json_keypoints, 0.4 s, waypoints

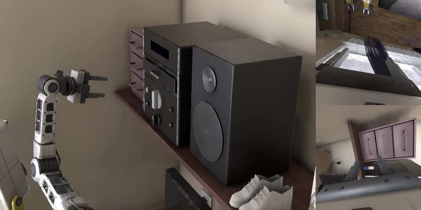R 431 -413 654, 24 -94 -24, 6 -24 97, 50. L 376 222 580, 0 0 -100, 0 100 0, 110. Camera -1048 -1 1208, 85 -36 -38, -39 -92 0
{"right": {"points": [402.1, -300.1, 683.6, 428.7, -404.7, 620.5, 432.9, -421.2, 688.4]}, "left": {"points": [375.5, 222.1, 699.9, 375.6, 287.0, 579.9, 375.6, 157.0, 579.9]}}

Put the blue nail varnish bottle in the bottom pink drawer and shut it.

{"right": {"points": [413.9, -339.2, 683.0, 441.3, -442.0, 620.9, 443.4, -458.5, 674.1]}, "left": {"points": [375.3, 222.0, 700.2, 375.5, 286.9, 580.2, 375.5, 156.9, 580.3]}}
